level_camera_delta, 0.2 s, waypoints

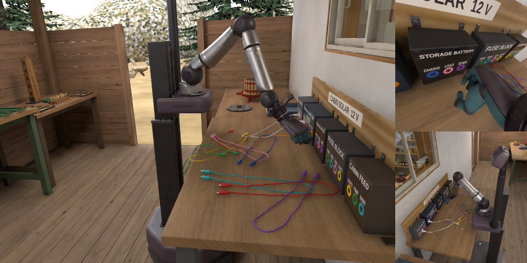R 425 447 1118, 27 94 19, 58 0 -82, 7, tips 17 31 106, 18 63 108, 6 43 74, -10 41 66, -21 39 59. Base. Camera 1309, -2 32 95, 100 5 0

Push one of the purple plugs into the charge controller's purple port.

R476502415500478499501t500500500i500500500m500500500r500500500l500500499 B500500500
